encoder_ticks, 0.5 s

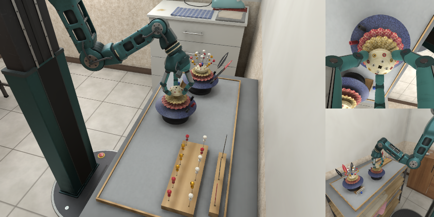R joints -17 6 115 -18 -84 -156, 452 77 145, 1 -1 -100, -98 20 -1, 49, tips 0 -32 152, 29 17 152, -29 17 152. Torso joints 792. Base. Camera 638 -674 675, -24 74 -63, 95 30 -1
1854,2118,3353,1840,1090,273,49,0,-32,152,29,17,152,-29,17,152,792,0,0,2048

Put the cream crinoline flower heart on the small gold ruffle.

1854,2107,3324,1838,1129,286,35,0,-28,151,23,15,151,-23,15,151,792,0,0,2048
